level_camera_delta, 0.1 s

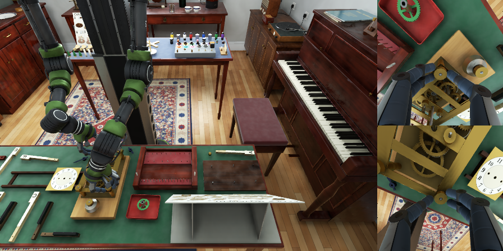R -458 749 588, 0 100 -1, -83 -1 -55, 25, tips 0 -22 146, 12 20 146, -12 20 146. L -335 750 397, 1 100 2, -79 2 -62, 22, tips 0 21 145, 12 -18 146, -12 -17 146. Base. Camera 1655, -1 71 71, 100 1 0

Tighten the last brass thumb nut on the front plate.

R500499501501450500491t500506500i500496500m500495500 L499499499498449501497t500501500i500504500m500504500 B500500500
